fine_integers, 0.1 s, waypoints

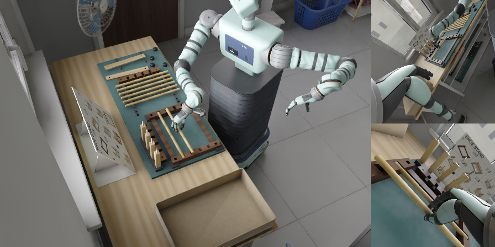R 607 23 60, 1 2 -100, 93 -36 0, 9, tips 12 30 105, 19 52 107, 3 52 108. L 299 464 281, 0 0 -100, -76 64 0, 81, tips 13 10 103, 18 -89 104, 3 -90 105. Base. Camera 1461 819 1489, -48 -43 -76, -67 74 1
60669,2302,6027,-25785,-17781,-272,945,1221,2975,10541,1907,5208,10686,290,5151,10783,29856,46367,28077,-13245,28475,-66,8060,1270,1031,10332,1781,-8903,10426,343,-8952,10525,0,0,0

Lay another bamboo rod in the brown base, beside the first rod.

60609,2223,5238,-25782,-17782,-272,0,1227,3985,10223,1867,4783,10576,319,4658,10604,29874,46375,28067,-13340,28407,-45,8060,1270,1031,10332,1782,-8903,10426,343,-8952,10525,0,-1,0
